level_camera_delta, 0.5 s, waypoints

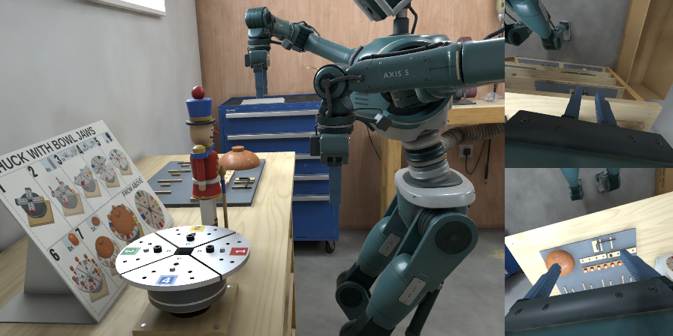R 22 120 1298, 0 100 0, -13 0 -99, 110. L 141 267 764, 0 100 0, -23 0 -97, 25. Base. Camera 403, -1 26 97, 100 6 0

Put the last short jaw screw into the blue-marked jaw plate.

R500500500500500500500 L406521675500450500500 B500500500
